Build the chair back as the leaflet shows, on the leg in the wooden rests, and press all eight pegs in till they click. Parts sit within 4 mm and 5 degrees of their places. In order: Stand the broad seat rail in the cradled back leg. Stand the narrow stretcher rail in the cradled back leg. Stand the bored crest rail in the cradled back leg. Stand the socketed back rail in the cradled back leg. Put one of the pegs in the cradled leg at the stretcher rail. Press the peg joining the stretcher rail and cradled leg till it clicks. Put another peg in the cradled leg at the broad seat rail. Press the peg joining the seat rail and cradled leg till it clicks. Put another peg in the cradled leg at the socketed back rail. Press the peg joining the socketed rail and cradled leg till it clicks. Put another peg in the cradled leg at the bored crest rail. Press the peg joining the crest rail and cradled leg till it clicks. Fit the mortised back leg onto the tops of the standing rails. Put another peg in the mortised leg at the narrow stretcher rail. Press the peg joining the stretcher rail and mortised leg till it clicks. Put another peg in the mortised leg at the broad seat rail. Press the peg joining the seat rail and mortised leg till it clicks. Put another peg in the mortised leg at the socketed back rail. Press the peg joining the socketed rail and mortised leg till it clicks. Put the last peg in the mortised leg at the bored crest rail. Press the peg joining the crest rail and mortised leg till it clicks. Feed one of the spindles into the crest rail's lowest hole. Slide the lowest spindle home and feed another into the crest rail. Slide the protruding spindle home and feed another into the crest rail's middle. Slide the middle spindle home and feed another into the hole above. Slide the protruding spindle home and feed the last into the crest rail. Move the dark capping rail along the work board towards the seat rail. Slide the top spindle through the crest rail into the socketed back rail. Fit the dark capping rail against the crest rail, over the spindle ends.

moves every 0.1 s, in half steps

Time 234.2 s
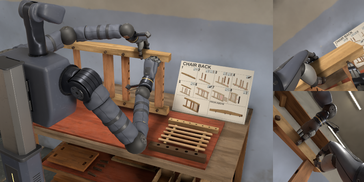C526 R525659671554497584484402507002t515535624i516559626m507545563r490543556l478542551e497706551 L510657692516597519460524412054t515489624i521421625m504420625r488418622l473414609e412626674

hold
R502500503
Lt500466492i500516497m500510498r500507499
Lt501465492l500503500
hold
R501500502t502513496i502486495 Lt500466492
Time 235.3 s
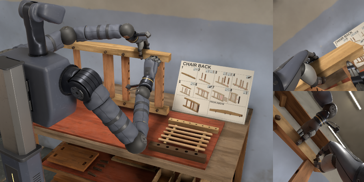C526 R526659671554497584484402507005t515533624i516561626m507545563r490543556l478542551e497706552 L510657692516597519459524412053t515489624i521421625m504420625r488418622l473415609e412626674

Rt500496500i499504500
Rt500496500i499504500m500498503r500498504l500498504 Lt500469494i500514498m500509498r500506499l500502500
Rt500498500m500499503l500499503 Li500513498
Rm500499507r500498507l501498506 Lt500469494
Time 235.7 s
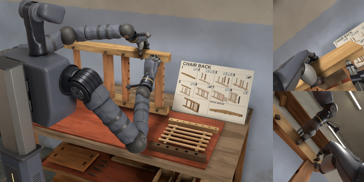C526 R526659671554497584484402507011t515529624i515565626m507544565r490541559l478540554e497706552 L510657692516597519459524412054t515489624i521422625m504420625r488419622l473415609e412626674

Rm500500504 Lt500470494l500503501
R498498497r500500504l500500503
R493498486m500499504r500500502l500500502
R489498476t500504500i501494500m499500505r500500503l500500502
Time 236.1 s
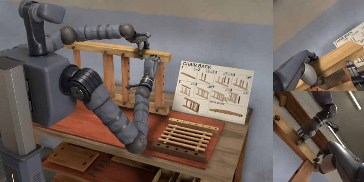C526 R525659670555498584484402508011t515529624i515566626m507543570r490541564l478540558e496706551 L510657692516597519459524412054t515490624i521422625m503420625r488419622l473415609e412626674

R488498474t500505500i501493500 Lt500469494l500501500
R490500478i501493500
R494500487t500504500i501493500
Rt500504500i501494500
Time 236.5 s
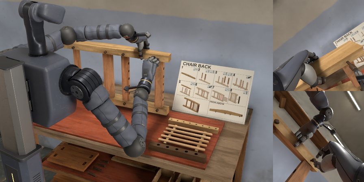C526 R523659665554498584484402508002t515534624i516558626m506544574r490541566l479539559e495707546 L510657692516597519459524412054t515489624i521422625m503420625r488419622l473414609e412626674

Rt500504500i501493499
Rt500504500
Rt500504500
R501498504t500504500
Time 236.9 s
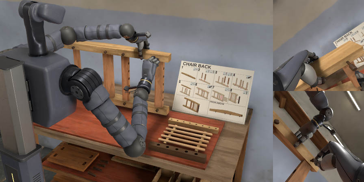C526 R523659665555498584484402507000t515538625i517552625m506544574r490541566l479539559e495707546 L510657692516597519460524412054t515489624i521422625m503420625r488418622l473414609e412626674

R503498508t500505500
R504500509t500504499i500496499
R504500509t501508497i501491497m500500498r500500498l500500498e499500510
R503500508t501504498i501494498m501500497r500500497e497502509
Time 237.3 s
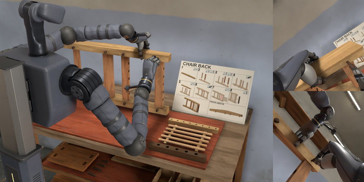C526 R524659667555497584484402507000t515540625i517552626m506544573r490541566l479539559e496706548 L510657692516597519460524412054t515489624i521421625m503420625r488418622l473414609e412625674

R503500508t501508497i502491497l501500497e499500510
R503500512t501512496i502488496m500500497r500500497e502498511
R504500514m500500497r500500497l501501498e503498512 Lt500469494i500514498l500503501
R506500516m500500497l500500498e504498514 Lt500468493i500516497
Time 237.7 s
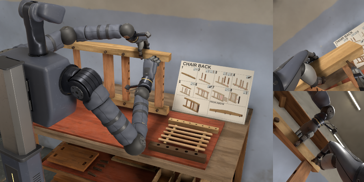C526 R525659668555497584484402507000t514540624i517550625m506544569r490541562l479540556e496706550 L510657693516597519460524412054t515489624i521420625m503419625r488417622l473413609e412626674

R506500516m500500497r500500497l500500498e504496514 Lt500467492m501511498
R507502517t502510497i501493497m500500497l500500498e504496514 Lt500466492i499518497l500503501
R507502517t502509498r499501498e507496514 Lt500465492
R507500514t502507499i501496499l500501500e506498513 Lt500466492
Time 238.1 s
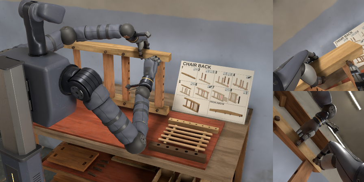C526 R525659671555497584484402507000t514540625i517549625m506544566r490541559l479540553e496706552 L510657693516597519460524412053t515488624i521420625m504419625r488417622l473413609e412626674

R507500514t501505499i500499500m500500503r500500502l500500502e504498514
R507502514t501504500i500501501m500500505r500500504l500499504e504496514
R506500516t502509497i501494498m500500505r500499504e505496511 Lt500468493i500517497r501507499l500502500
Rt502512496i502490496m500500501r500501500l501500500e505496511
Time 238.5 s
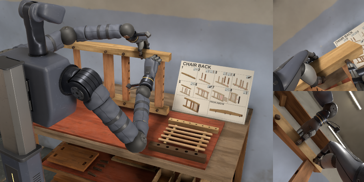C526 R526659672555497584484402507000t513541625i517551626m506544570r490541562l478539557e497706553 L510657693516597519460524412054t515487624i521419625m504418626r488416622l473412609e412626674

Rt502510497i501492497m500500498r500501498
Rt502504499i500498499 Lr500507499l500504501
Rt502502499i500501500m500500501r500499501l500500501
Rm500500504r500499503l500499503 L498500501500500500500
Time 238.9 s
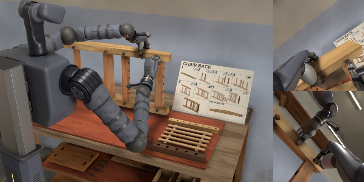C526 R526659672555497584484402507000t513540625i517550625m506544569r490541561l479540555e497706553 L510657693516597518460524412054t516487624i521419625m504418626r488416622l473412609e412626675

Rr500499504
Rt502504500m500500503
R504502507t501505499i500498499r500500502l500500501
Rt501504500i500499500 Lt499474495i499515498m500510498r501506500l500503501
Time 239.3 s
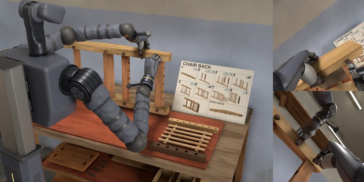C526 R526659672554497584484402507000t514541625i517550625m506543573r490540565l479539558e497706554 L510658693516597518459523412054t516487624i521419625m504418626r488416622l473412609e411626675

R498502494t501503499i499500500m500500501l500500501 Lt499489499i500506500m500504500r500502500l500501500
R491500479i500499500 Lt500501500i500499500m500499500r500499500l500499500
R483498463t502512496i502490496m500500498r500500498l500501498 Lt500501500i500498500m500498500r500498500l501500500
R478498452t502513496i502489496m500500497r500500497l501500497 L498500501t500502500i500496500m500496500r500496500l500496499
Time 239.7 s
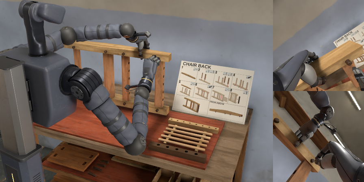C526 R524659667554498584484402508000t514541625i517551626m506543573r490540564l478539558e496706549 L510658693516597518459523412058t516490624i521417626m504416626r488415622l474411609e411626675

R478500457t502514496i502488496m500500497l501501497 Lt500503500i500496500m500496500r500496500l500498500
R485498469t503514495i502487495m500500497r500500497l501501498 L500498500t499511500i500490500m500490500r500490500l499493498
R492498484t502511496i501489496m500500497r500500497l501501498 L501482497502500499500t499509500i500493500m500494500r500493500
Rt502501500i499500500m500500497l500500498 L500462493t499505500r500497500l499498499
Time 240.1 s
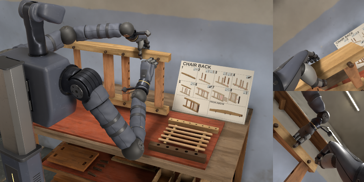C526 R521659661554498584484402508000t513541625i517549625m506544569r490540561l479540555e494707542 L510655693517597519460524412076t515499624i521409626m504408626r488406622l473405607e411625674

Rm500500501r500501500l500500501 L495450482r500502500l500501501
Rt502502499i500502500m500500503r500500503l500499503 L487446470t500499500
Rt502506498i501497499 L485458467e492464496
L486476471e491462497
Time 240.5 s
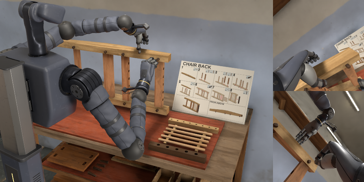C526 R521659661555497584484402507000t514540625i517550625m506543571r490540563l479539557e494707542 L507645687517597519460525412075t515498624i521409626m504408626r488408622l473408608e411619673

Rt501504499i500499500m500500501 L492488484m500500499e493474497
Rt501503499i500501500m500500502r500500501l500500501
Rr500500502 L500500500
Rt501505498i500498499m500500501r500500501
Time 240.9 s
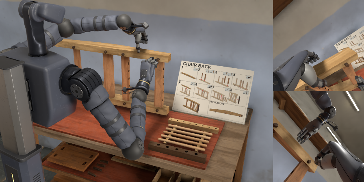C526 R521659661555498584484402507000t513539625i517550625m506543573r491540565l479539558e494707542 L507644685517597519460524412075t515498624i521409626m504408625r488408622l473408608e410615673

Rt501503499i500501500
Rt501503499 B500500493
Rm500500501r500500501l500500501 B500500478
Rt501503499 L502500496 B500500464
